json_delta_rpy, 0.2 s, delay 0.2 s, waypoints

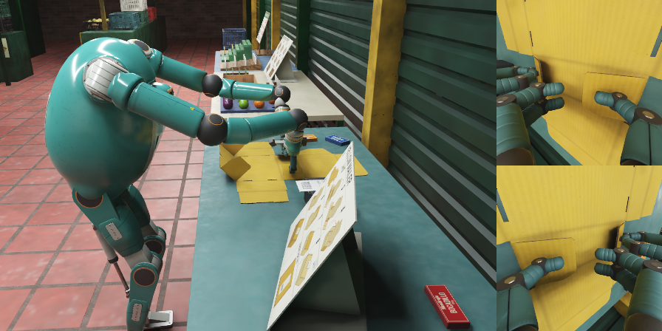R 603 -48 821, 2 55 -83, 0 83 55, 40, tips 0 -29 131, 12 28 130, -12 28 130. L 604 52 821, 1 -56 -83, 1 83 -56, 40, tips 0 29 131, 12 -28 131, -12 -28 131. Base. Camera 348 -1523 1410, 6 92 -37, 100 -7 -1

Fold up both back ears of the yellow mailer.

{"right": {"position": {"x": 0.8, "y": 2.6, "z": -9.0}, "rotation": {"roll": -1.4, "pitch": -0.3, "yaw": 0.0}, "grip": 0.33, "thumb": {"thumb_x": 0.0, "thumb_y": -1.4, "thumb_z": -0.6}, "index": {"index_x": 0.0, "index_y": 0.3, "index_z": 0.7}, "middle": {"middle_x": 0.0, "middle_y": 0.0, "middle_z": -0.1}}, "left": {"position": {"x": 0.1, "y": -2.7, "z": -9.0}, "rotation": {"roll": 1.6, "pitch": -0.2, "yaw": -0.1}, "thumb": {"thumb_x": 0.0, "thumb_y": 0.5, "thumb_z": 0.1}, "index": {"index_x": 0.0, "index_y": -0.1, "index_z": -0.1}, "middle": {"middle_x": 0.0, "middle_y": -0.8, "middle_z": -0.1}}, "base": {"forward": 0.1, "left": 0.0, "turn_left": 0.0}}
